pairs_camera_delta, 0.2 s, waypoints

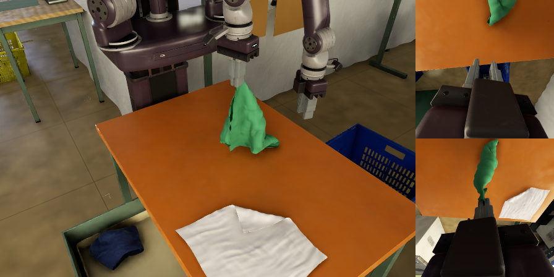R 77 -153 855, 4 79 62, 75 38 -54, 2. L 297 -82 991, 2 78 62, -26 -59 76, 26. Base. Camera 1481, -3 -79 -62

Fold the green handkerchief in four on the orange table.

R: position x=-31 y=+26 z=+20 rotation rx=-0.1 ry=-0.1 rz=+0.1 grip=+1 | L: position x=-19 y=+14 z=-18 rotation rx=+0.1 ry=+2.7 rz=+2.2 | base forward=+0 left=+0 turn_left=+0.0
